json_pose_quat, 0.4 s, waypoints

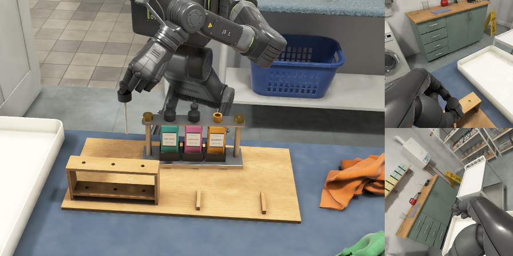R 498 -187 536, 83 53 -18, 50 -85 -17, 96, tips 15 -12 123, 21 106 124, 4 106 125, -13 107 122, -28 104 102. L 639 165 320, 6 -51 -86, -99 -10 -1, 4, tips 15 -32 124, 16 -57 125, 7 -45 63, -11 -43 56, -22 -42 51. Base. Camera 1506 694 933, -75 -31 -59, -40 92 3
{"right": {"position": [0.498, -0.187, 0.536], "rotation": [0.231, -0.752, -0.150, -0.598], "gripper": 0.096, "thumb": [0.015, -0.012, 0.123], "index": [0.021, 0.106, 0.124], "middle": [0.004, 0.106, 0.125], "ring": [-0.013, 0.107, 0.122], "little": [-0.028, 0.104, 0.102]}, "left": {"position": [0.639, 0.165, 0.320], "rotation": [0.176, 0.715, -0.646, 0.200], "gripper": 0.004, "thumb": [0.015, -0.032, 0.124], "index": [0.016, -0.057, 0.125], "middle": [0.007, -0.045, 0.063], "ring": [-0.011, -0.043, 0.056], "little": [-0.022, -0.042, 0.051]}, "base": [0.000, 0.000, 0.000]}

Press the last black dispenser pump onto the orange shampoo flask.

{"right": {"rotation": [0.231, -0.752, -0.149, -0.599]}, "left": {"position": [0.560, 0.237, 0.330], "rotation": [0.182, 0.710, -0.651, 0.196], "gripper": 0.000, "thumb": [0.018, -0.054, 0.116], "index": [0.020, -0.037, 0.116], "ring": [-0.011, -0.044, 0.055]}}
